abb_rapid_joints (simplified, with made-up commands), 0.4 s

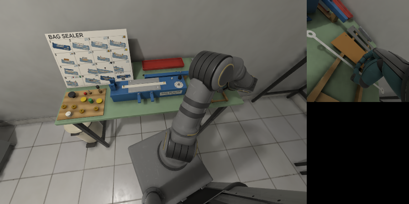R joints 38 28 -45 110 78 51 -106, 258 -411 808, 6 -3 -100, 91 -41 7, 0, tips 15 31 90, 16 43 91, 5 37 56. Torso joints 415. Base. Head -25 57. Camera 3 128 1374, 49 -23 -84, -42 -91 0
MoveAbsJ [38.2,28.1,-45.2,110.0,78.1,50.8,-106.0], v10, fine, tool0;
g_MoveTo 0.0;
Set_thumb [14.9,30.8,89.8];
Set_index [16.5,42.9,91.3];
Set_middle [5.4,36.7,56.5];
Set_torso [414.6];
Set_base [0.0,0.0,0.0];
Set_head [-25.0,57.1];

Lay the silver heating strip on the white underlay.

MoveAbsJ [20.3,6.0,-51.1,118.2,54.7,40.8,-83.4], v300, fine, tool0;
Set_thumb [15.6,32.8,88.8];
Set_index [16.9,39.7,89.4];
Set_middle [5.4,36.7,56.4];
Set_base [0.0,-0.1,0.0];
